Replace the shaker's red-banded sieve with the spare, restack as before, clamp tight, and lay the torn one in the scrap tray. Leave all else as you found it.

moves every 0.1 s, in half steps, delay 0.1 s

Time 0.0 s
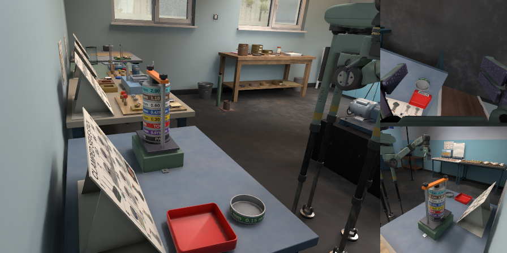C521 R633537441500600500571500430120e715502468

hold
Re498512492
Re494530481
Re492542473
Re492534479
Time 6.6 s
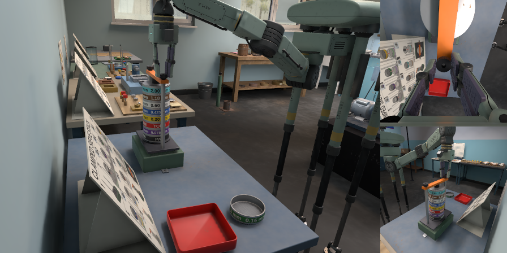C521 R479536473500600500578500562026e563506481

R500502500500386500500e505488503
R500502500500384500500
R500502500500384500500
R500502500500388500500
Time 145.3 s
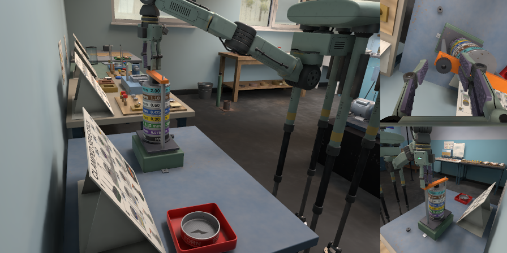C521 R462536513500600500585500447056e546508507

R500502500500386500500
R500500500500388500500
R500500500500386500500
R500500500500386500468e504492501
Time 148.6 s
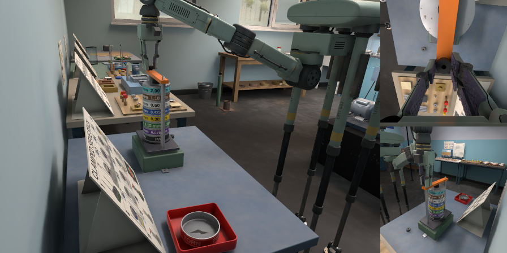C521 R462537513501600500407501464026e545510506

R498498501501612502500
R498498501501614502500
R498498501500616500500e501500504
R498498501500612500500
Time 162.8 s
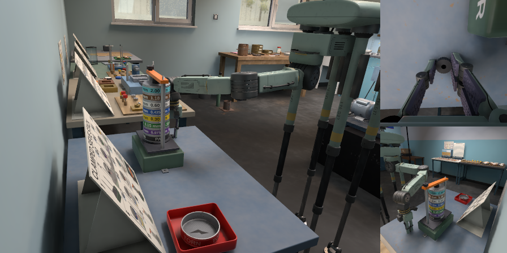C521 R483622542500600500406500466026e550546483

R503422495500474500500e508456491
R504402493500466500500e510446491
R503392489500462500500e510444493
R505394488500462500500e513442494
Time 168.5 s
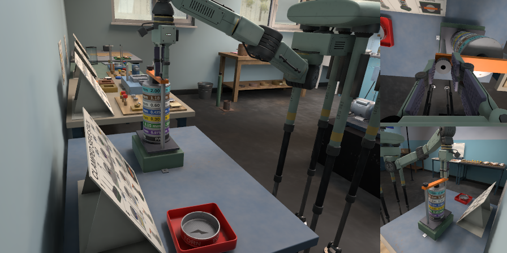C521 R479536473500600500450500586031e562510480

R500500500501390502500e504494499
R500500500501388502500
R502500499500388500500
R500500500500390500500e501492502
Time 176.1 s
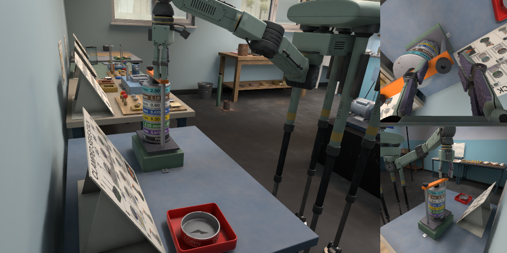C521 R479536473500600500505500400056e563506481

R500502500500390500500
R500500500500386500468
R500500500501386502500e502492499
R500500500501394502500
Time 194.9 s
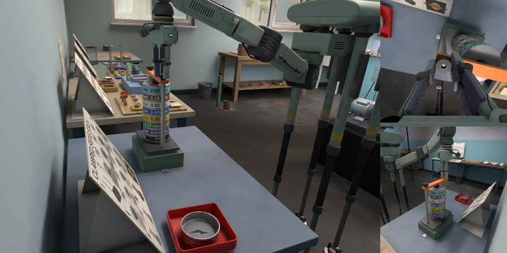C521 R479537473500600500441500581026e562510480

hold
R500500500500502500518
hold
hold
hold
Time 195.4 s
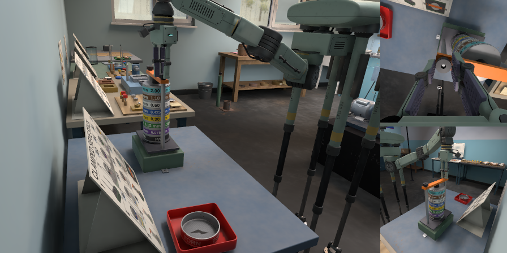C521 R479537473500600500442500581036e562510480

hold
R500500500
R500498500
R500484500
R505472503500500500540e503480512
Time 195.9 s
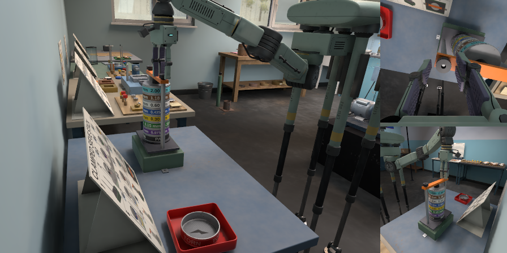C521 R479536473500600500442500581044e562510480

R532474516500508500540
R562484526500518500540
R582494532500524500540
R590500536502526499540e582498438
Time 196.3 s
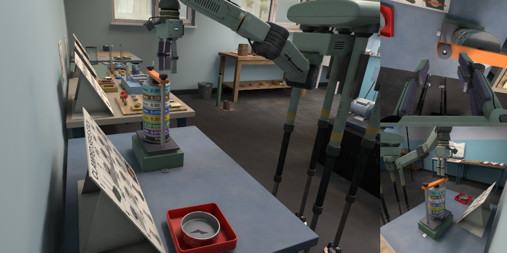C521 R485532476500600499447500585057e568507476

R593502539502526499540
R595502539502526499536
R590502538501526498500e564510462
R585504535501524498500e558508470
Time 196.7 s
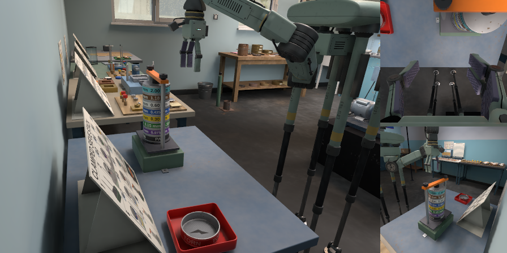C521 R505532483499600499464500593092e585508463

R569502530501520498500e546508478
R549502519503514497500e529508485
R526502511
R507502504501502498500
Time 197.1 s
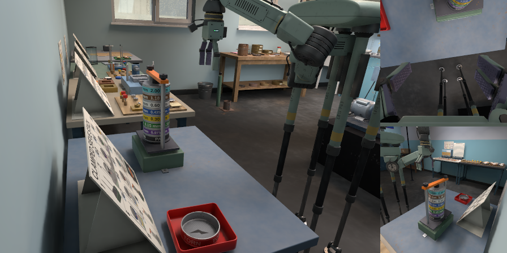C521 R519532489499600499478500598110e595510458

hold
hold
hold
hold
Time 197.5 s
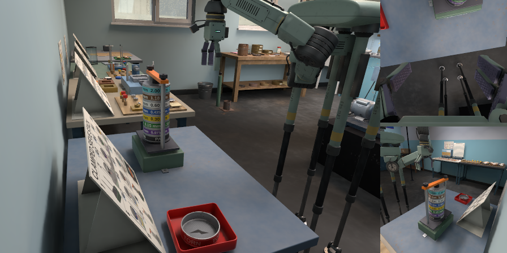C521 R520532490500600500479500598110e595510458

hold
hold
hold
hold
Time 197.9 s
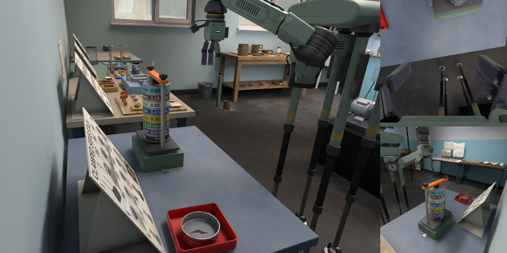C521 R520532490500600500479500598110e595510458

hold
hold
hold
hold
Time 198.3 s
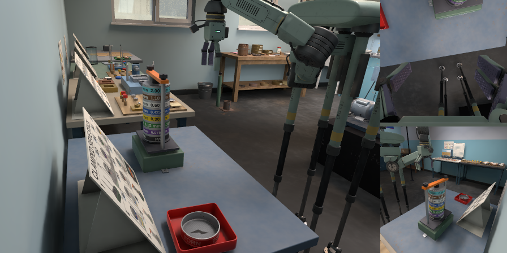C521 R520532490500600500479500598110e595510458

done
